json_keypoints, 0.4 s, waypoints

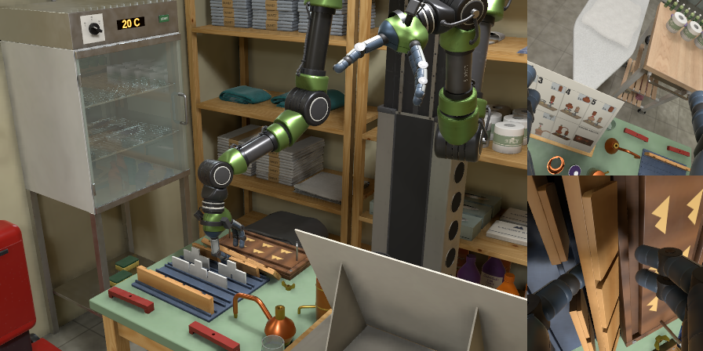R 417 -272 825, -43 6 -90, -90 -9 42, 35, tips 0 -27 146, 12 25 146, -12 25 146. L 548 253 1395, 80 10 -59, 31 -91 28, 126, tips 0 75 145, 12 -74 147, -12 -74 147. Base. Camera 1467 817 1626, -69 -63 -36, -67 74 -2
{"right": {"points": [469.0, -279.7, 933.5, 441.9, -269.9, 813.8, 392.7, -274.7, 837.0], "thumb": [0.0, -26.7, 146.3], "index": [11.5, 25.0, 146.5], "middle": [-11.5, 24.9, 146.4]}, "left": {"points": [451.5, 241.5, 1465.6, 570.5, 186.6, 1415.0, 525.0, 319.5, 1374.7], "thumb": [0.0, 75.2, 145.4], "index": [11.5, -74.0, 146.5], "middle": [-11.5, -74.1, 146.5]}, "base": [0.0, 0.0, 0.000]}

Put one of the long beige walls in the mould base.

{"right": {"points": [474.8, -279.5, 934.6, 440.8, -268.9, 817.6, 399.2, -271.7, 838.8], "thumb": [0.0, -25.5, 146.2], "index": [11.5, 18.1, 146.5], "middle": [-11.5, 18.4, 146.4]}, "left": {"points": [451.5, 241.3, 1465.7, 570.5, 186.4, 1415.0, 525.0, 319.3, 1374.8], "index": [11.5, -74.1, 146.5]}, "base": [-0.1, 0.0, 0.000]}
